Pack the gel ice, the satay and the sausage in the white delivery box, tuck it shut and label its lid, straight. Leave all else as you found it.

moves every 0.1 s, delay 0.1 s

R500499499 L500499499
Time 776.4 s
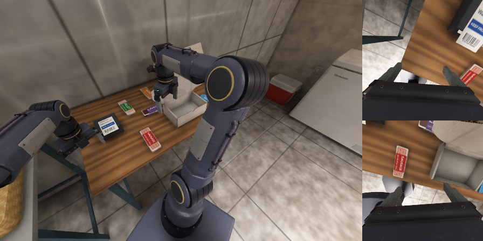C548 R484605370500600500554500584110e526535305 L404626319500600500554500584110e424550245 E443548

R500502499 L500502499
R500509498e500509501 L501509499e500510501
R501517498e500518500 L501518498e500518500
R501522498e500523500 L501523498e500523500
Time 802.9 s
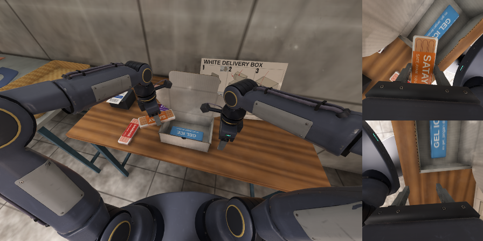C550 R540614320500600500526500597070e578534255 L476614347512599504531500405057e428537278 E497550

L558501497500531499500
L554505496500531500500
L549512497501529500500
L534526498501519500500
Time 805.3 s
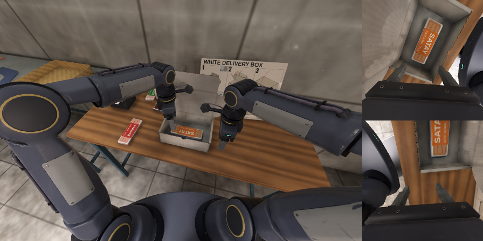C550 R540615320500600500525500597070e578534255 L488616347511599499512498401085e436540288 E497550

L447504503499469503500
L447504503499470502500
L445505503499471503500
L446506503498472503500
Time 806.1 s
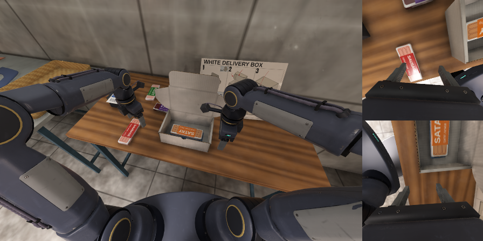C550 R540614320500600500525500597070e578534255 L445622350503600501583498444085e425538278 E497550

L470518501499476502500
L480515500499483502500
L489510500500490501500
hold
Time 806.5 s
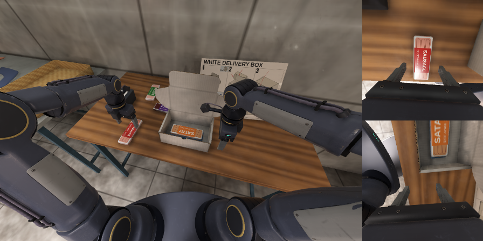C550 R540614320500600500525500597070e578534255 L434629351500600500596500471085e424539280 E497550

hold
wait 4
L501499499
hold
hold
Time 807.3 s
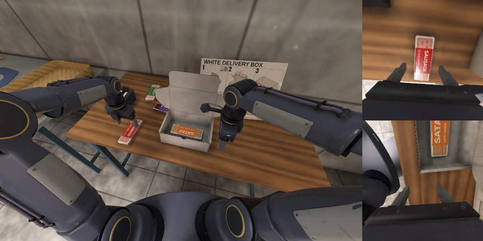C550 R540614320500600500525500597070e578534255 L433630351500600500596500473085e424539280 E497550

hold
L500509500
L501518499
L501524499
L501523499
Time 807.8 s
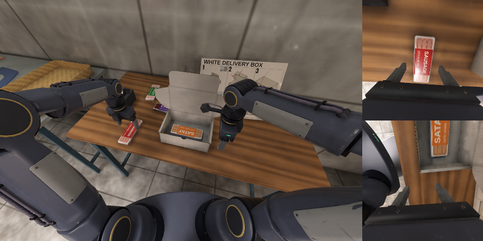C550 R540614320500600500525500597070e578534255 L434633351500600500596500473085e424539281 E497550

L500522499
L500518499
L500511499
hold
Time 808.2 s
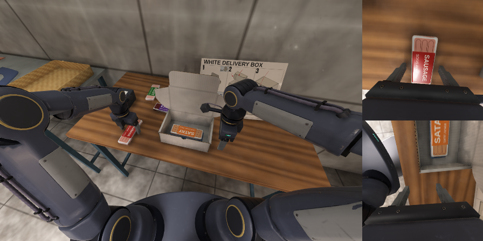C550 R540614320500600500525500597070e578534255 L434642351500600500596500473085e425541285 E497550

hold
L500498499500500500462
hold
L500499500
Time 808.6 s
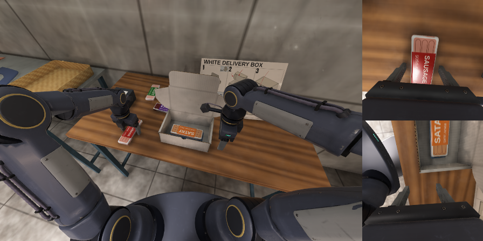C550 R540614320500600500525500597070e578534255 L434644351500600500596500473085e425541286 E497550

hold
hold
hold
hold
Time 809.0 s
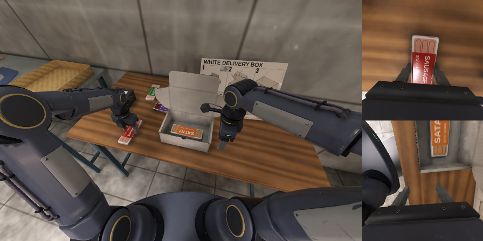C550 R540614320500600500525500597070e578534255 L434643351500600500596500473057e425541286 E497550

hold
R505489508502500500465 L500485499500501500500
R510478518503500499500 L500469499500505500500
R515467527505500499500 L501454499500514500500
R517462532506500498500 L504449499500523500500
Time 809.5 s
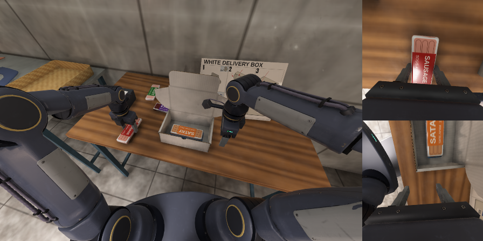C550 R542610323500600503526497597065e578534255 L434638351500600500595500470057e424540283 E497550

R519458536507500498500 L514453498500529500500
R519458537507500498500 L527463497500531500500
R518462540507500498500 L542477496500529501500
R515468542507500498500 L552486496500528501500
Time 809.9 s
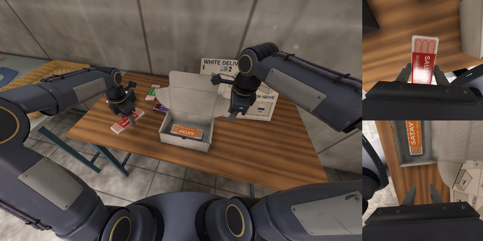C550 R549594338503599511525489596035e578535259 L439620351500600500578500437057e424538277 E497550

R508484538507500498500 L558493495500527500500
R500500529506500498500 L559496495500527499500
R497505516 L559497494500528499500
R498502506 L559497495500528500500
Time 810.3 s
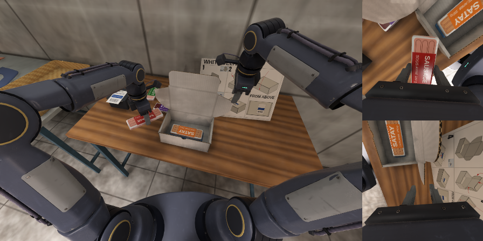C550 R553587353505598520525480595035e577535268 L462616349500600500548500412057e429538280 E497550

R500499500501500500500 L560497495500528500500
L559498495500527500500
L559499495500528500500
L556502495500526499500
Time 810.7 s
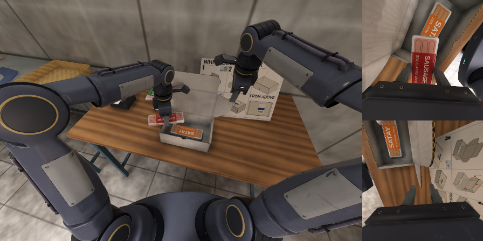C550 R552587355506598521525478594035e577536269 L486615347499600500509500400057e437540288 E497550

L546514496500522499500
L535526496501516499500
L517535498501508500500
L506536498500503500500
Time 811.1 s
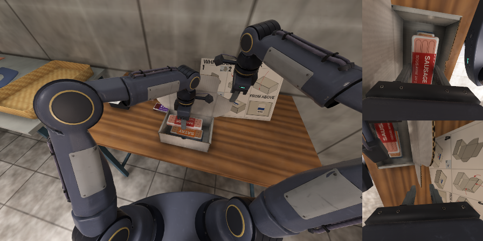C550 R552587355505598521525478594035e577536269 L506621346500600500478500403057e447544297 E497550

L499530499
L498521500500500499513
L499510500
hold
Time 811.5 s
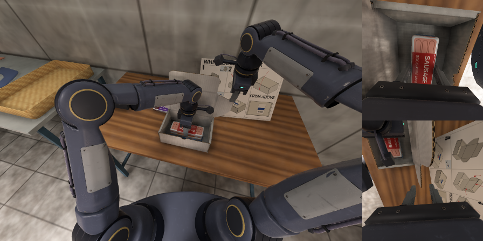C550 R552587355505598521525478594035e577536269 L507633346500600500475500403057e450547301 E497550

L499499499
hold
hold
hold
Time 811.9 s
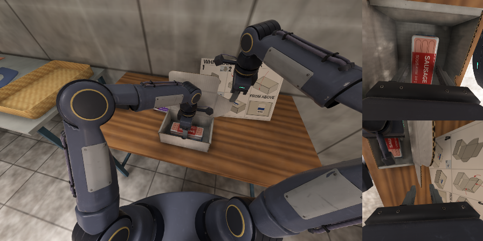C550 R552587355505598521525478594035e577536269 L507634346500600500475500403070e450547301 E497550

hold
hold
hold
R498499499 L499499499
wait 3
L499485499
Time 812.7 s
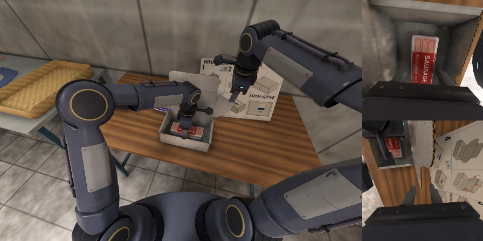C550 R552587355505598521525478594035e577536269 L507634346500600500475500403070e449547301 E497550

L498469499
L494454499
L488448498501500500500
L476449497502500500500
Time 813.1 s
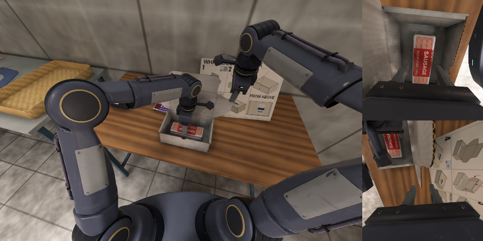C550 R552587355505598521525478594035e577536269 L506624346500600500475500403070e447544297 E497550

L465454497503500500500
L456461498504500499500
L453464498504500499500
L452465498504500499500
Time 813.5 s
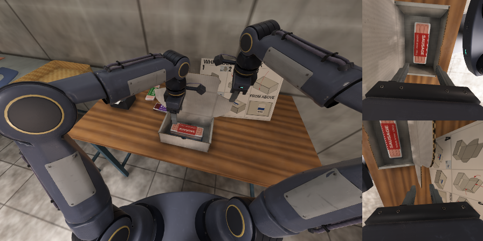C550 R552587355505598521525478594035e577536269 L493605345501600504475504403070e438539287 E497550

L453464500503500499500
L454465506504500499500
L456466515505500499465
L469473531505500499500
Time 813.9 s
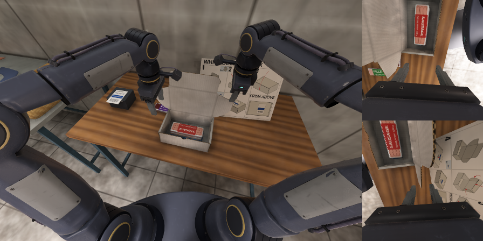C550 R552587355505598521525478594035e577536270 L474590346503599510475510404070e428536276 E497550

L483482545505500499500
L501496554505500500500
L512505553505500500500
L518512541505500499500
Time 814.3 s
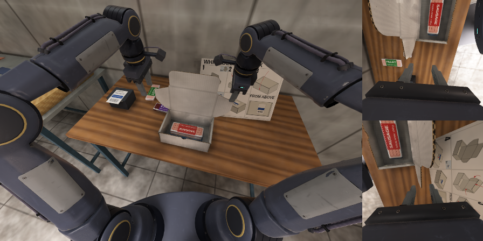C550 R552587355506598521525478594035e577536270 L466582363505599516475517405041e430539283 E497550

L516514527
L510509513
L505504504502500500500
hold
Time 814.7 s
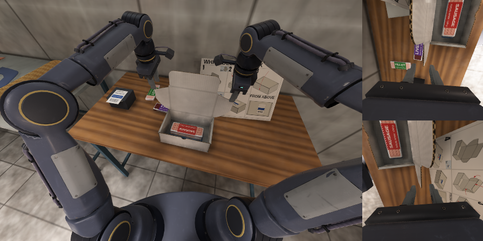C550 R552587355505598521525478594035e577536269 L472587375505598520475521405035e435543294 E497550

hold
hold
hold
L501500499
hold
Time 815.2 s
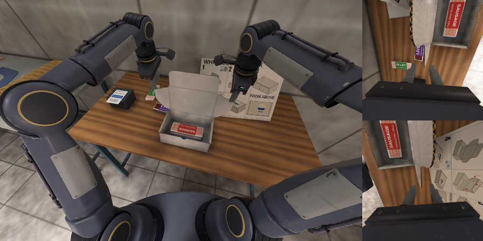C550 R552587355505598521525478594035e577536269 L472587375505598521475522406035e435543293 E497550

hold
hold
R500510499493500502493 L500511499493500502493
R500521499486500504488 L500521499486500504488
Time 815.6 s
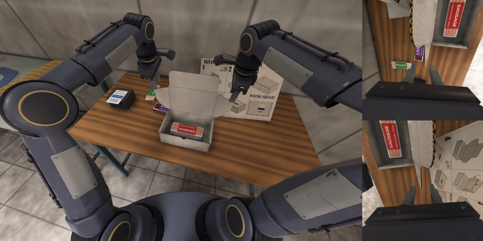C550 R552587355505598521524479595035e577536270 L472588375505598521475522406035e435543293 E497550

R500525501484500504500 L500525501484500504500
R500519499487500503464 L500519500487499503464
R499510497493500502500 L499510498493499502500
R499503498 L499502498497500501500
